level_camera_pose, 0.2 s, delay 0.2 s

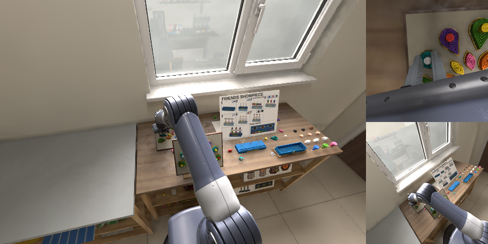R -147 745 640, -15 94 30, 90 0 44, 18. Base. Camera 785, 0 71 71, 100 0 0
R463686410485594530590500544018 B500500500

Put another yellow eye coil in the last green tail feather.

R470681411487595527590500544023
